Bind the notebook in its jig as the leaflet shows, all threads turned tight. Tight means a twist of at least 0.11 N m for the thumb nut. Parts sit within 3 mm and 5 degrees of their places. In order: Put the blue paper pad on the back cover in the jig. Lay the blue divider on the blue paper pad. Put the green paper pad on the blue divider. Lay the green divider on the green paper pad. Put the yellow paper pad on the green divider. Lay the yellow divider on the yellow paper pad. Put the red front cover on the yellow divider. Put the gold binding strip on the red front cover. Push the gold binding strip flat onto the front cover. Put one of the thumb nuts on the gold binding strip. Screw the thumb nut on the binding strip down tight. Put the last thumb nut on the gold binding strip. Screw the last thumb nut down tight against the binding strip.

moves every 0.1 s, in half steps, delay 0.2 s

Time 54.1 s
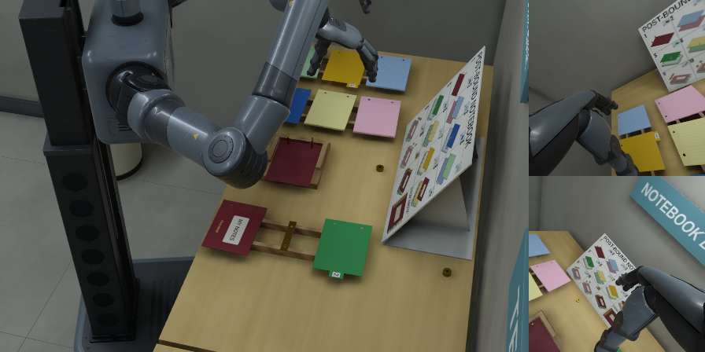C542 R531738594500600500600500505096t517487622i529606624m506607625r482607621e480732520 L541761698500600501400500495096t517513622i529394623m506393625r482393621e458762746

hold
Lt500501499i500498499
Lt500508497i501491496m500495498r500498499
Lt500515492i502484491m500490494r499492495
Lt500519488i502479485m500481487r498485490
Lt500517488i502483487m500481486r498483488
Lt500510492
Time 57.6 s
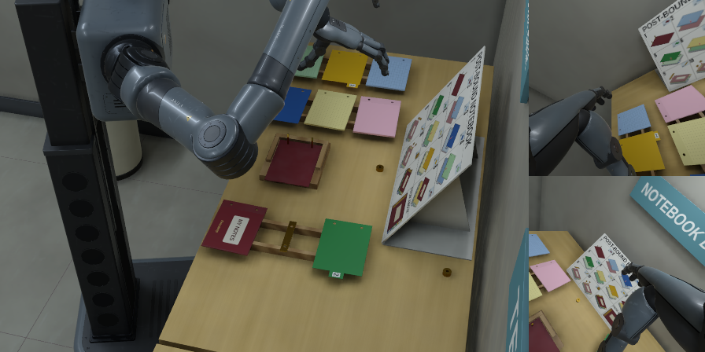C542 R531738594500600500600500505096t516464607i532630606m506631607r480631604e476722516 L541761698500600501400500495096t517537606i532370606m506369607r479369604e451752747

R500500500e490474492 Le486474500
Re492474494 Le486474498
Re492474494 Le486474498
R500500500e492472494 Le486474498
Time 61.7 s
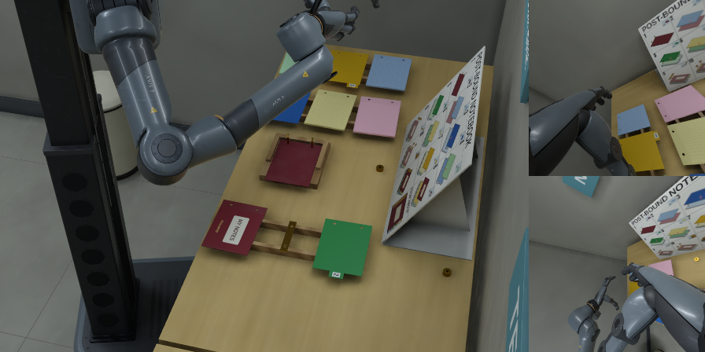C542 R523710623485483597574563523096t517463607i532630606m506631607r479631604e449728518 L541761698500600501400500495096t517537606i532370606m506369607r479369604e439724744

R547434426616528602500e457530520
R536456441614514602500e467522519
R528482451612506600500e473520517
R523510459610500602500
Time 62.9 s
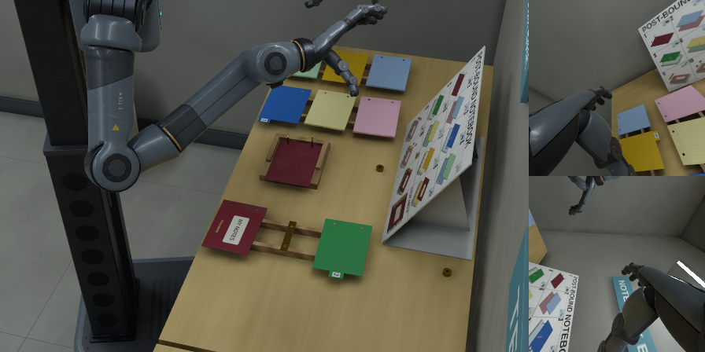C542 R543729584585551492539447576096t517463607i532630606m506631608r479631604e422744530 L541761698500600501400500495096t517537606i532370606m506369607r479369604e440724744

R430614488557528582500e455514540
R424596501551524574500e461510533
R424578509542522567500e467506527
R428560511536518559500e471502523
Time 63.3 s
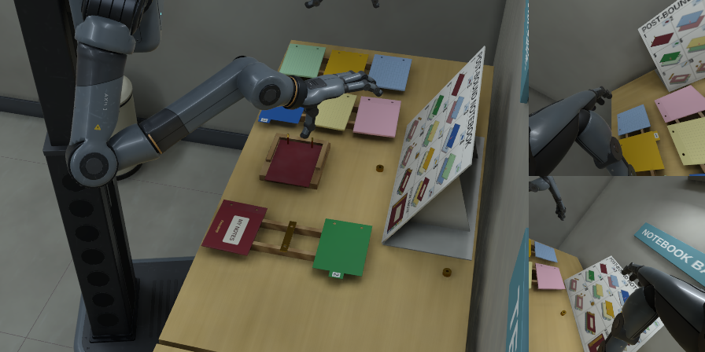C542 R525761581530593519588465533096t517463607i532630606m506631608r479631604e408748540 L541761698500600501400500495096t517537606i532370606m506369607r479369604e440724744

R436544510530514549500e477500521
R448532512523512541500e481500517
R460522509517508531500e486500512
R472514507513506522500e490500508
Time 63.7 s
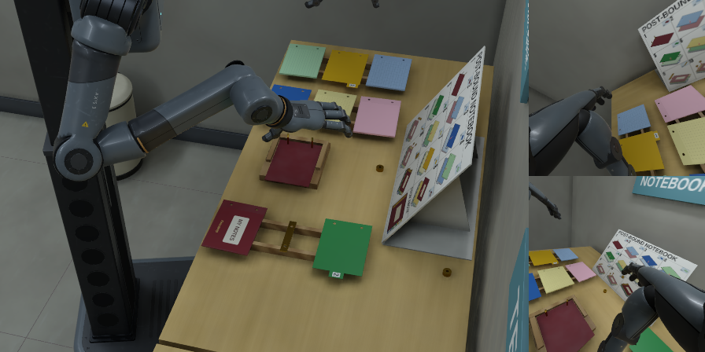C542 R511771583500592538598493518096t517463607i532630606m506631608r479631604e403748544 L541761698500600501400500495096t517537606i532370606m506369607r479369604e440724744

R484508505506502512500e494502504
R494502502502500504500e498500500
hold
hold
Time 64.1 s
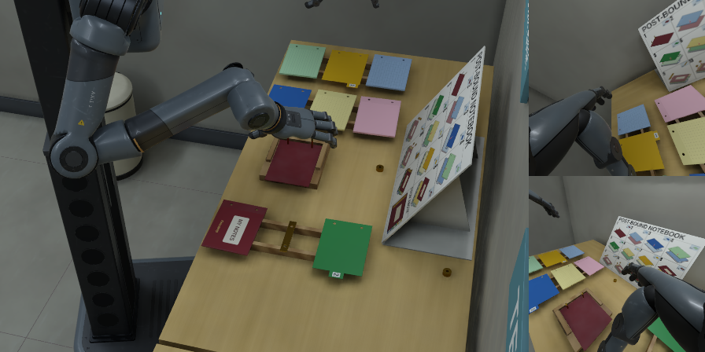C542 R505773585489588546599505514096t517463607i532630606m506631608r479631604e401748546 L541761698500600501400500495096t517537606i532370606m506369607r479369604e440724744

hold
B500500505
B500500519
L500500502 B500500535
L498500504 B500500543
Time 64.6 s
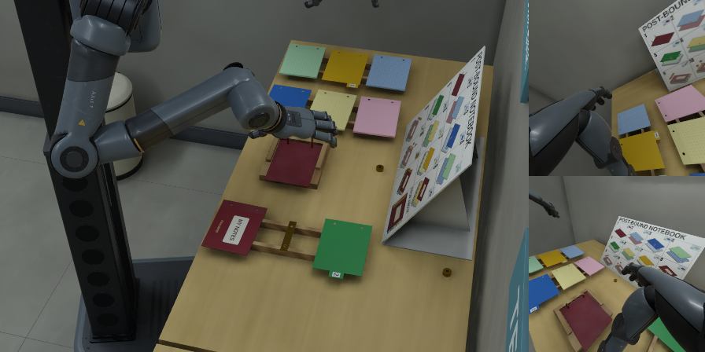C542 R506773586488588546599505515096t517463607i532630606m506631608r479631604e401748546 L541761699500600501400500494096t517537606i532370606m506369607r479369604e439724744

B500500535
B501500517
L502500496 B509500502
B523500496
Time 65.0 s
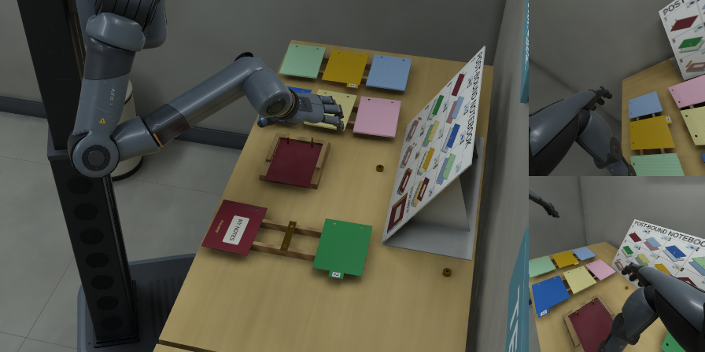C542 R510773598483588544596505526096t517463607i532630606m506631608r479631604e410748546 L532761714500600500401500483096t517537606i532370606m506369607r479369604e426723747

B535500497
B537500499
B530500500
B515500500
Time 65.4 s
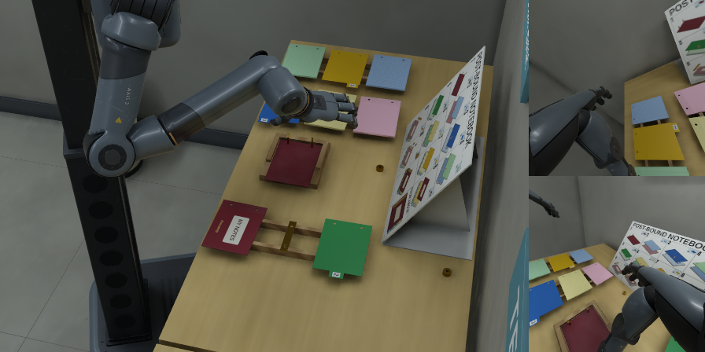C542 R523773599484588544597505525096t517463607i532630606m506631608r479631604e423748548 L545761715500600501401500483096t517537606i532370606m506369607r479369604e439724749

B503500493
B498500478
R482494493 L482488493 B498500459
L502498494 B499500444
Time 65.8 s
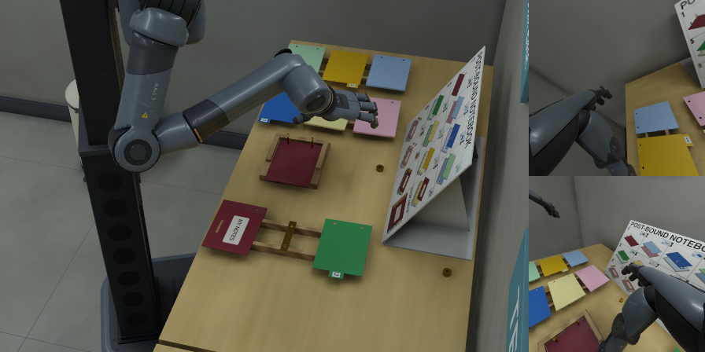C542 R525773597484588545597505523096t517463607i532630606m506631608r479631604e425748548 L551761713500600500401500486096t517537606i532370606m506369607r479369604e445724749

R514506498 B501500436
B501500435
B500500438
B500500446
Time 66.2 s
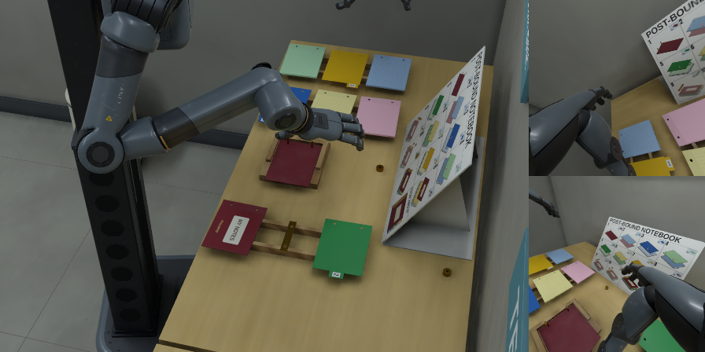C542 R518774579493588547600506505096t517463607i532630606m506631608r479631604e410748549 L565762687500600501400500504096t517537606i532370606m506369607r479369604e467724743

B500500458
B500500475
R506500504 L506504504
R506500506 L506504506
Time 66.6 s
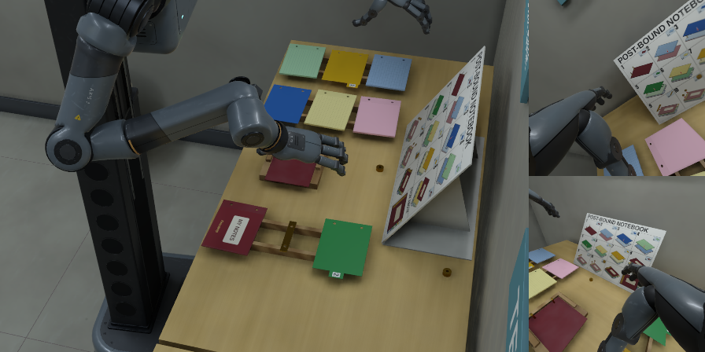C542 R509773566500588547599505491096t517463607i532630606m506631608r479631604e399748552 L569760668501600501402500518096t517537606i532370606m506369607r479369604e482724736

L500500506
hold
hold
hold
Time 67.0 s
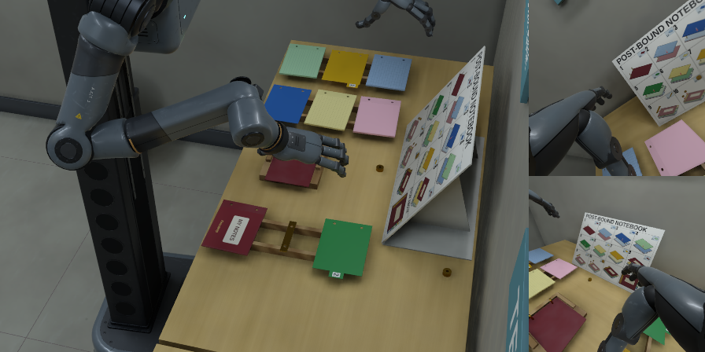C542 R510773567499588547600505492096t517463607i532630606m506631608r479631604e399748552 L570761669500600500402500517096t517537606i532370606m506369607r479369604e481723736

hold
hold
hold
hold
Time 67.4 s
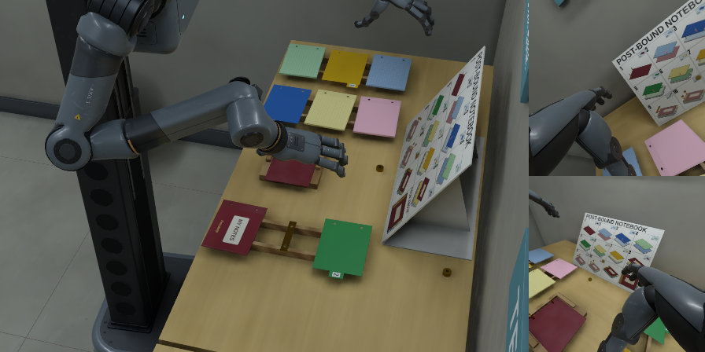C542 R510773567499588547600505492096t517463607i532630606m506631608r479631604e399748552 L570761669500600501402500517096t517537606i532370606m506369607r479369604e481723736

R498512500t500504503i500496504m500496504r501495504 L500508508496500500500t500496503i500504504m500504504r500504504
R498526500t500507507i499491508m500490508r501490508 L503522518490502500500t500493507i499510508m500510508r501510508
R498548500t500512509i499489509m500488509r501487510 L505544532480504501500t500488510i499511510m500512510r501513510
R496568502500502500500t500511507i499488509m500487509r501488509 L508558546472506499500t500489507i499512509m500513509r501513509
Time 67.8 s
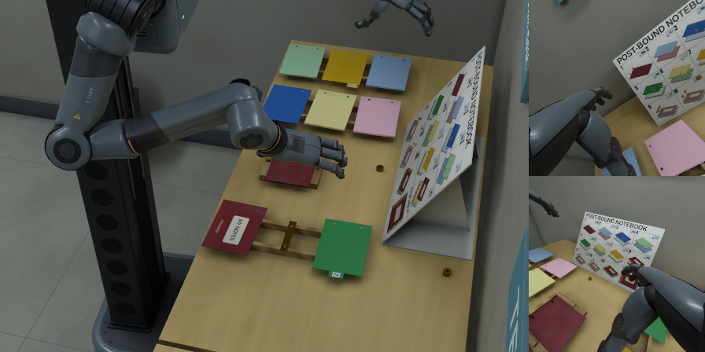C542 R510776567499588547600505492096t517467609i531626610m506627611r480626608e399748552 L570763670500600497402501518096t517534609i531374610m506372611r480373608e479724737

R494580502t500512506i499488508m500488508r501488508 L508568556470506499500t500488506i499512508m500512508r501512508
R494582500t500508504i499488507m500489507r501488507 L508572558468506499500i499513508m500513507r501511507
R496578500i499494504m500495503r501495503 L508576558466508499500i499506503m500505503r500504503
R498570500t500502501i499495503m500495503r500495502 L510576558468506499500t500498501i499505503m500505503r500504502
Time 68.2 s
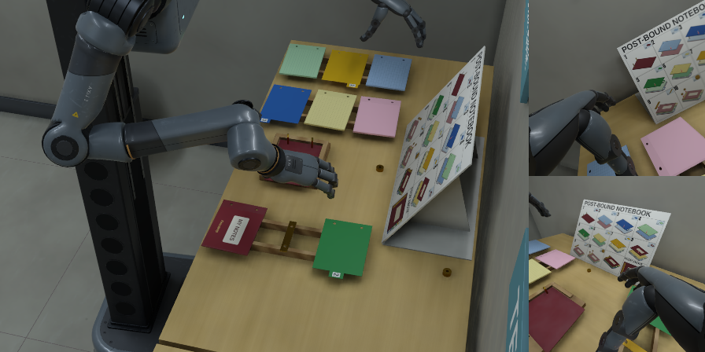C542 R509790567499588547599505491096t517479617i530613619m506613621r481613618e397748555 L572776679499598478403504522096t517521617i530387619m506386621r481387618e471724740

R498552500t500504502 L510572556470504501500t500496502m500502501
R498532500t500505502i500497501m500497501 L510568554474504501500t500501500m500501500
R498514500t500504502m500499500 L510566552476504499500t500490502i499509503m500505501
Rt500504501i500497501m500498500 L508560544476506499500t500497501i500501500m500501500
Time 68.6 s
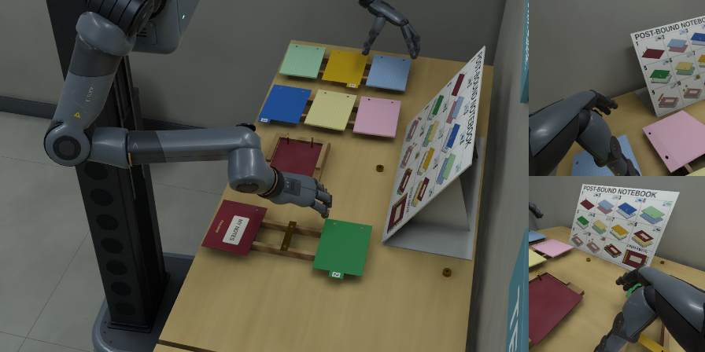C542 R508804567500588548599505491096t517484620i529607623m506607625r482607621e397748556 L574792691498590456404510525096t517516621i529393623m506393624r482392621e470721742

R500500498t500500501i500500501m500499500 L503546530482506499500t500492503i500503501m500502501r500501500
Rt500502501 L503530518490502500500t500502500i500496499m500498500
Rt500501500 L500516510496500500500
Rt500501500m500501500
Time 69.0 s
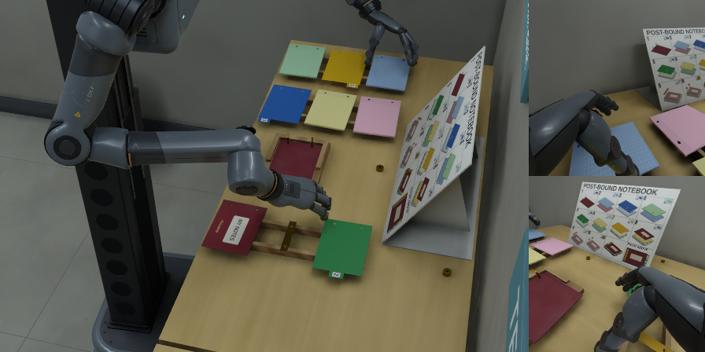C542 R508805567500588547599505491096t517487622i529605624m506606625r482606621e398749556 L575803699497581442405515526096t517510623i529397624m506395625r482393621e474731734

Rt500499500
hold
hold
hold
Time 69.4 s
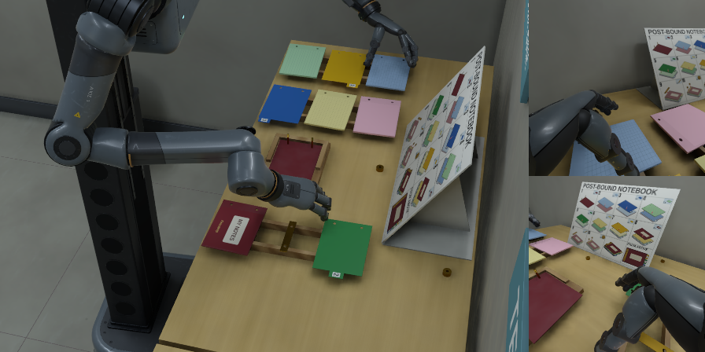C542 R508805567500588547599505491096t517488622i529604624m506606625r482606621e398749556 L575804700497581441405515526096t517513622i529395624m506393625r482394621e475732733

hold
L502510500
L504520498502502500500
L504522498
L504522498
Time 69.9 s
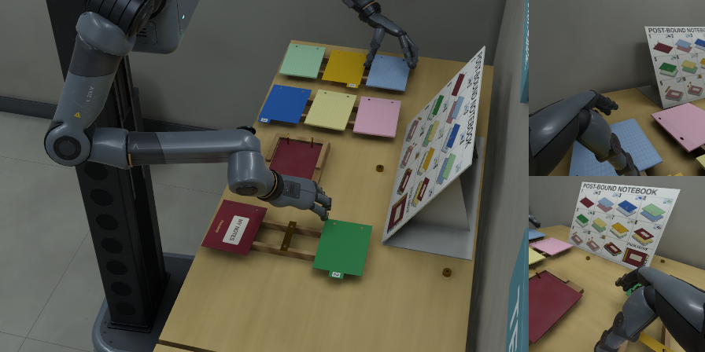C542 R508805567500588547599505491096t517488622i529604624m506606625r482606621e398749556 L576806700497581442405515527096t517513622i529395624m506393625r482394621e476733731

L502516498
L500514500
L498514500
L500512500
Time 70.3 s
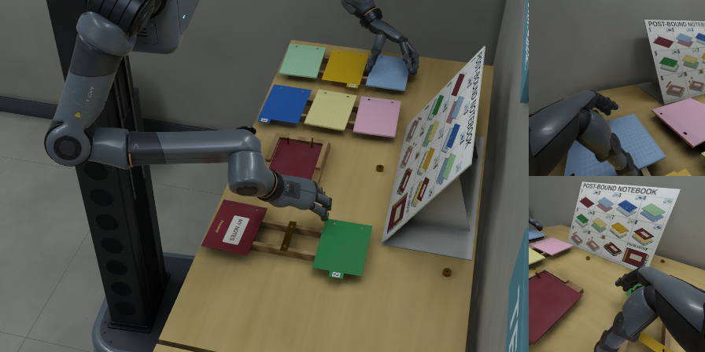C542 R508805567500588547599505491096t517488622i529604624m506606625r482606621e398749556 L576810700496581442405515527096t518514621i529395624m506393625r482394621e478735728

L502506500
Lt499498501
hold
hold
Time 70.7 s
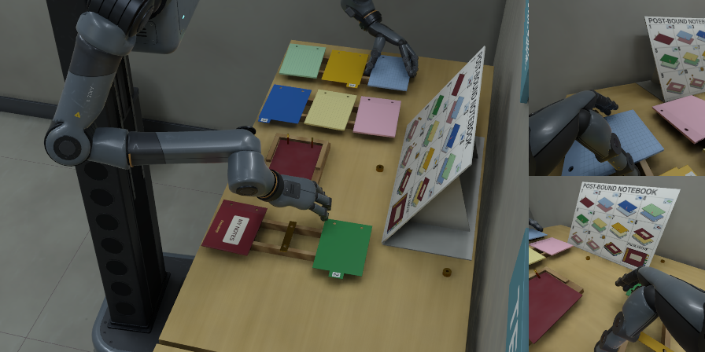C542 R508805567500588547599505491096t517488622i529604624m506606625r482606621e398749556 L576812700496581442405515527096t517513622i529395624m506393625r482394621e479735727

hold
L500504500t500501499i500498499m500499499r500499500
L498510500t500504498i500497499m500497499r500497499
L498512500t500504497i500496498
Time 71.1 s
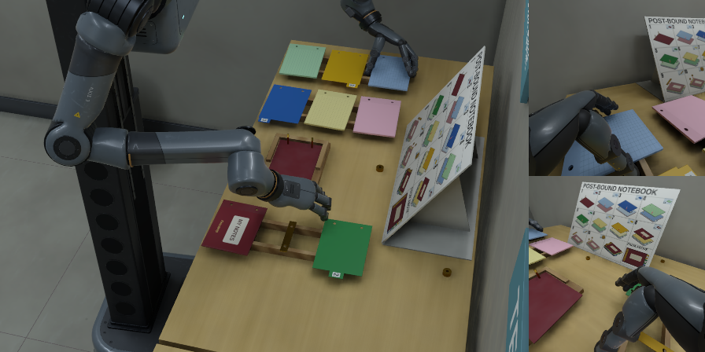C542 R508805567500588547599505491096t517488622i529604624m506606625r482606621e398749556 L576812700496581442405515527096t517513622i529395624m506393625r482393621e479735727

L498510500t500502499m500499499
Lt500512495i500499500m500501500
Lt500509497i500500499m500502500
Li500504502m500503501r501509501
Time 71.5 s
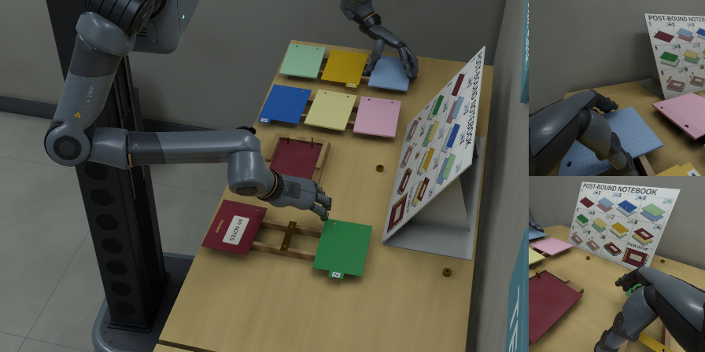C542 R508805567500588547599505491096t517488622i529604624m506606625r482606621e398749556 L576814700496581442405515527096t517517619i529395624m506390623r482390620e479736726

hold
Lt500496502i499507502m500509501
L498500500t500491502r500503501
Lt500491503
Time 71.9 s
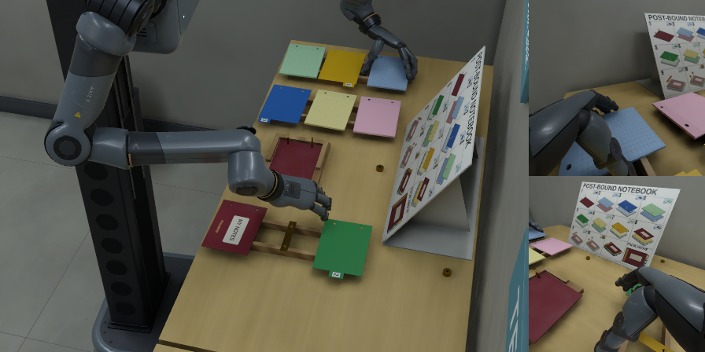C542 R508805567500588547599505491096t517488622i529604624m506606625r482606621e398749556 L576814700496581442405515527096t517523618i529399625m506395624r482398620e479736726

Lt500493502i499507500m500505500r500502500
Lt500497501i499508500m500505500r500501500
Li500506500
Li500502500m500506500r500501500
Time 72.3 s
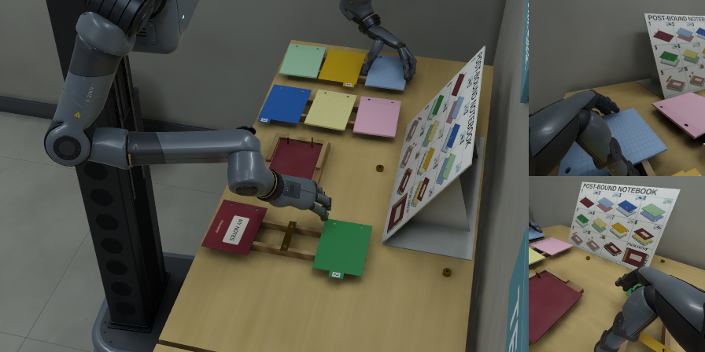C542 R508805567500588547599505491096t517488622i529604624m506606625r482606621e398749556 L576814700496581442405515527096t517516620i528407625m506399624r483401621e479736726

Lr500501500
L500500500
L500492500m500504501r500501500
L500486500
L500480502
L502476500
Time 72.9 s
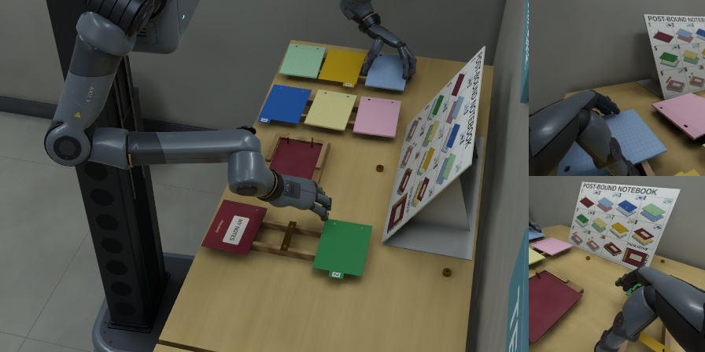C542 R508805567500588547599505491096t517488622i529604624m506606625r482606621e398749556 L576813700496581442405515527096t517516620i528407625m506399625r483402621e479736726

L500474500
L500476500
L500486500
hold
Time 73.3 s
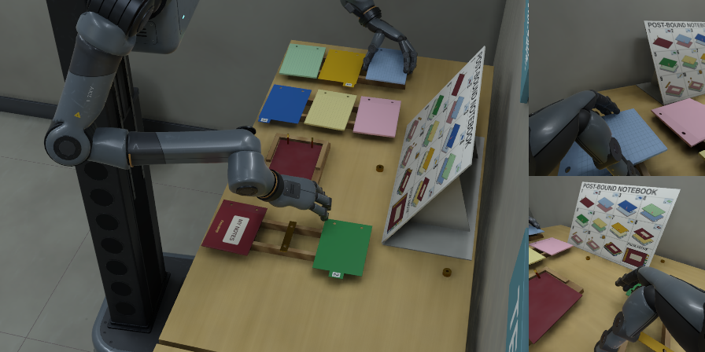C542 R508805567500588547599505491096t517488622i529604624m506606625r482606621e398749556 L576807700496582442405515527096t517516620i528407625m506399625r483402621e476734730

hold
hold
L492492488
L481482473
L466472457t499498500i500502500m500505500r500501500e463480533
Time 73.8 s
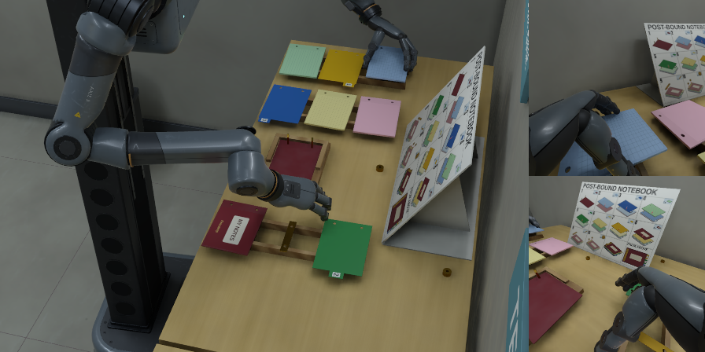C542 R508805567500588547599505491096t517488622i529604624m506606625r482606621e398749556 L576807700496581442405515527096t517516620i528407625m506399625r483402621e476734730

L454466442
L446470432
L443480426
L439490420
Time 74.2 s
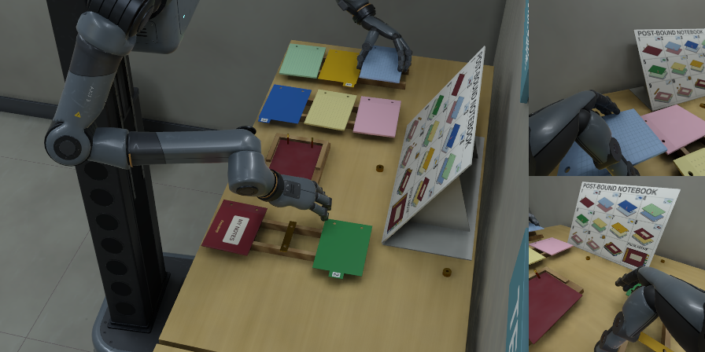C542 R508805567500588547599505491096t517488622i529604624m506606625r482606621e398749556 L569802691496582442405515527096t517516619i528408625m506400625r483402621e468730737

L435496418
L433498416498502500500
L433498412496502500500
L433498412
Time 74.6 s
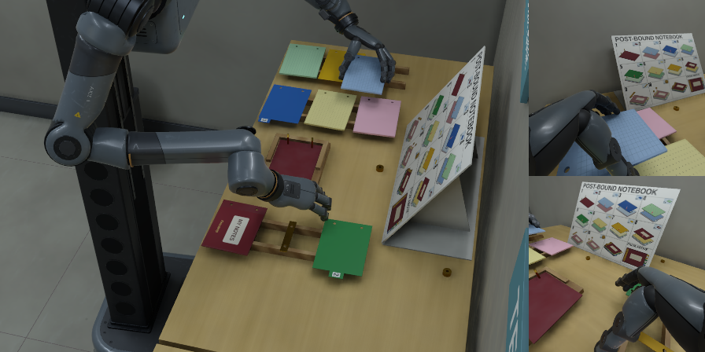C542 R508805567500588547599505491096t517488622i529604624m506606625r482606621e398749556 L556799674496582443405515527095t517516619i528408625m506400625r483403621e462725742

L433498416
L435498418
R500500500 L435500418
L435500418498500498500
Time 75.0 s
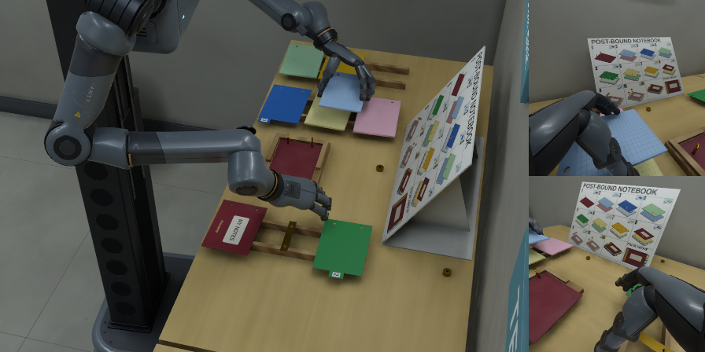C542 R508805567500588547599505491096t517488622i529604624m506606625r482606621e398749556 L541799655496581441405515528095t517516619i528408625m506400625r483403621e447736734

L437498418
L435498416
L435500416
L439504420
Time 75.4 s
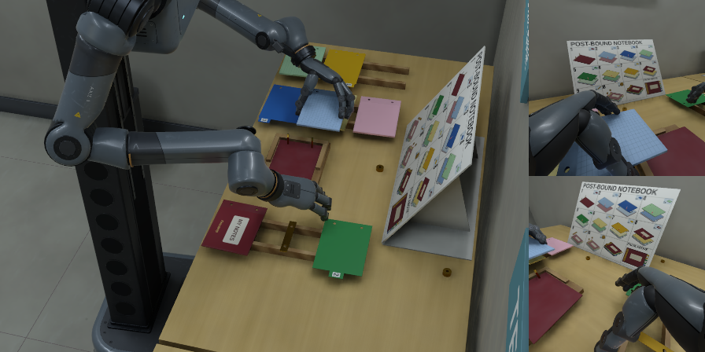C542 R508805567500588547599505491096t517488622i529604624m506606625r482606621e398749556 L526799636496580440405516527095t517516619i528408625m506400625r483403621e431746719

L447506428498502500500
L460510439
L474516453
L485518465
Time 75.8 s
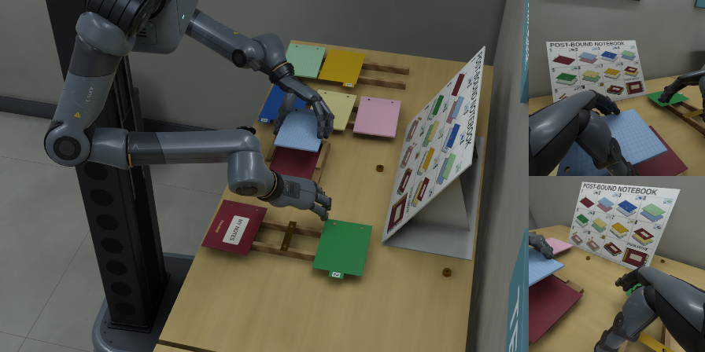C542 R508805567500588547599505491096t517488622i529604624m506606625r482606621e398749556 L512800617496580440405516528095t517516619i528408625m506400625r483403621e418749700

L491516474e504504486
L496510486e506504498
L498504496e502502502
Lt501498501r500501500e500500502
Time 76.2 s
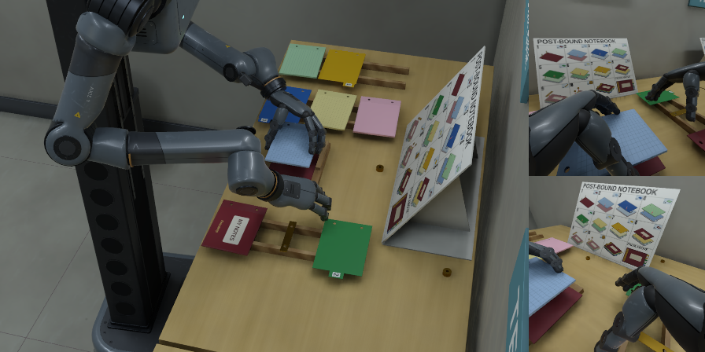C542 R508805567500588547599505491096t517488622i529604624m506606625r482606621e398749556 L509803610496580440405516528095t517516619i528408625m506400625r483403621e417749696

hold
hold
hold
L502502500
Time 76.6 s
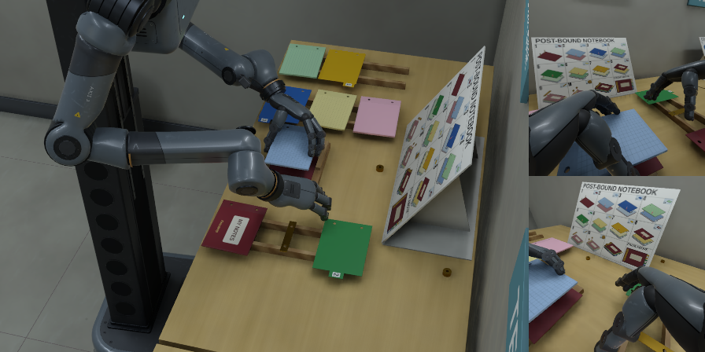C542 R508805567500588547599505491096t517488622i529604624m506606625r482606621e398749556 L509804610496580440405516528096t517516619i528408625m506400625r483403621e417750696

L502506500
L500510498500498500500
L500510498
L500510498
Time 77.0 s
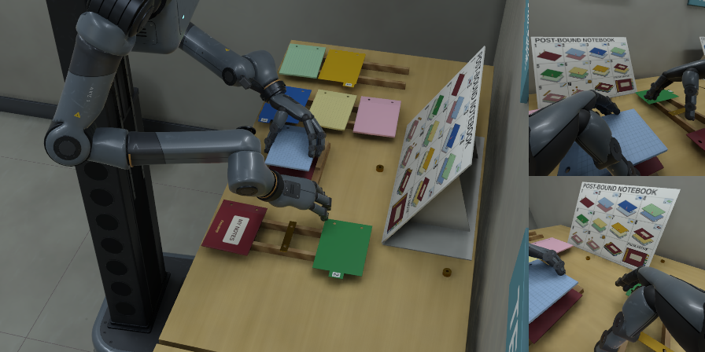C542 R508805567500588547599505491096t517488622i529604624m506606625r482606621e398749556 L509805609496580440405516528096t518516620i528408625m506400625r483403621e418750695

L500510498
L500510500t499498500r500501500
L500508500
hold
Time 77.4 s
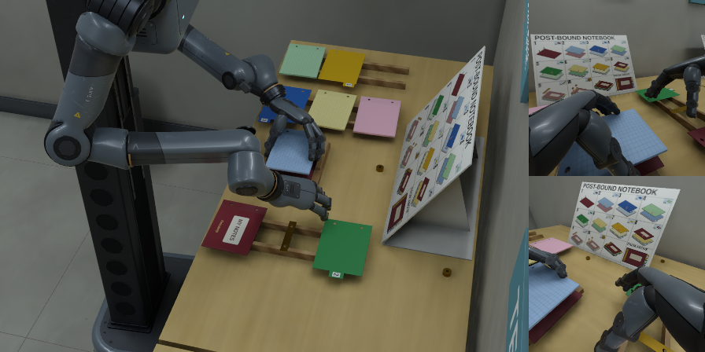C542 R508805567500588547599505491096t517488622i529604624m506606625r482606621e398749556 L509807609496580440405516527096t518516620i528408625m506400625r483403621e418750695

L500500500
hold
hold
L500504500
L500506500
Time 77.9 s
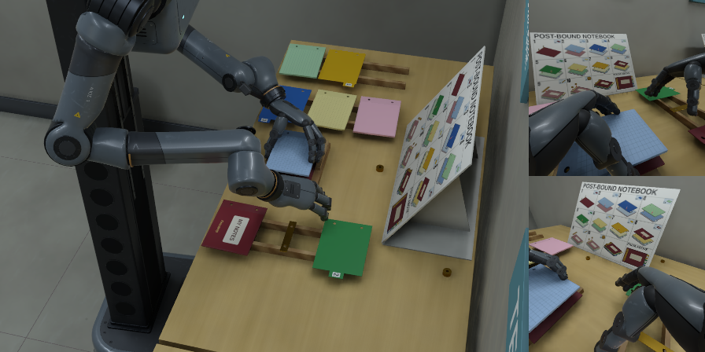C542 R508805567500588547599505491096t517488622i529604624m506606625r482606621e398749556 L509808609496580440405516527095t517516619i528409625m506400625r483404621e418750694

L500504500
Lt499499501m500503500r500501500
Lt500499500m500501500
Lt500500499i500499500m500499500r500499500
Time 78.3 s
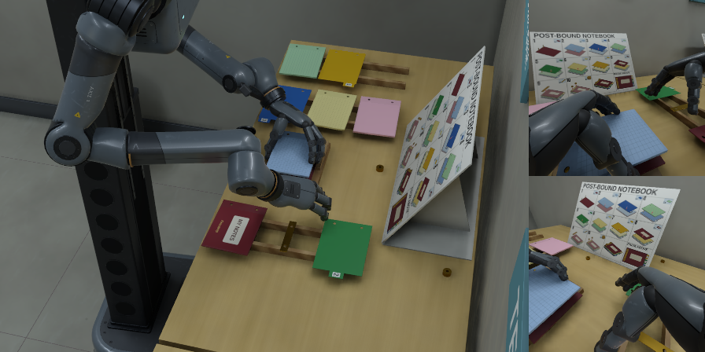C542 R508805567500588547599505491096t517488622i529604624m506606625r482606621e398749556 L509809609496580440405516527095t517516619i528409625m506400625r483404621e418750694

Lt500501499i500498500m500499500r500498500
Lt500502499i500497500m500498500r500497500
Lt500503500i500497500m500497500r500497500
Lt500507498i501493500m500492499r500495500
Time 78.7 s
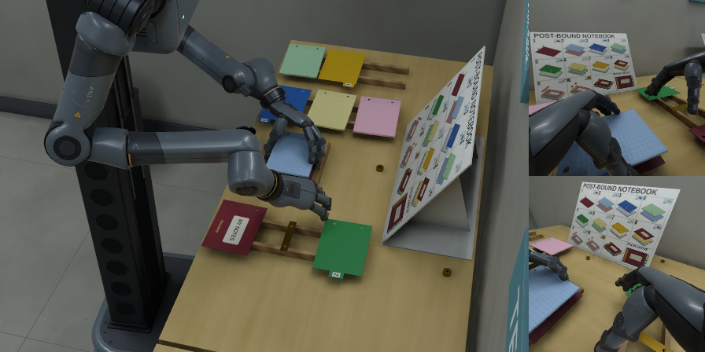C542 R508805567500588547599505491096t517488622i529604624m506606625r482606621e398749556 L509809609497580440405516527096t517518618i528407625m506399625r483402621e418750694

Lt500510495i502484496m500486494r498482495
Lt500507497i502481493r498481494
Lt500504498r499488495
L500498500t500503499m500497499
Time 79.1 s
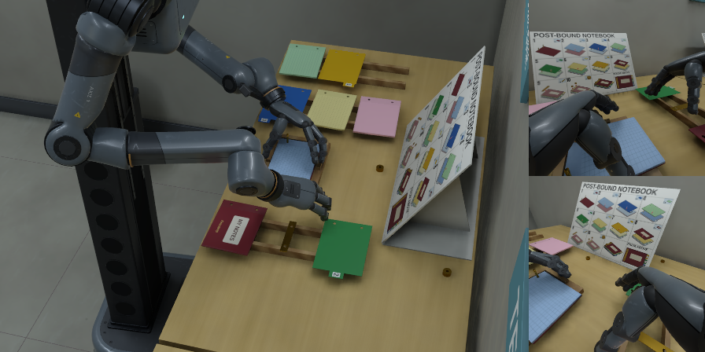C542 R508805567500588547599505491096t517488622i529604624m506606625r482606621e398749556 L509809609496580440405516527096t517524616i529392622m506386620r481386617e418750694

L500484500t500499500
L500470502t500498500i500504502m500502501r500503502
L500456512t500492503i499506503m500505503r501508505
L499452528t500489506i499506503m500505503r501505503
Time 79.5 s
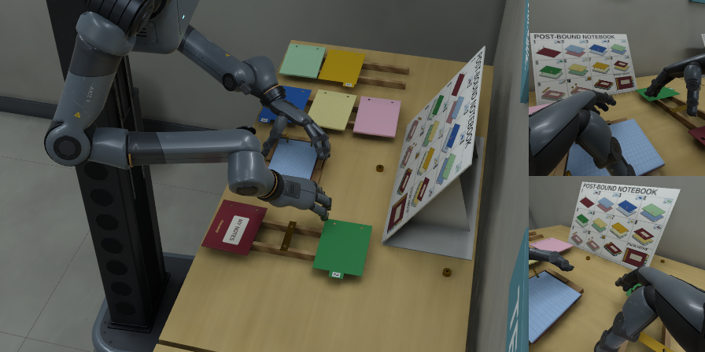C542 R508805567500588547599505491096t517488622i529604624m506606625r482606621e398749556 L509805609496580440405516527096t517524616i530386619m506384619r481384615e417750695

L496470558502500500500i500504503m500504503r501506503
L493490586t500494503i500503502m500505503r500504502
L494502600t500498501i500503502
L494506606t500496501m500501500
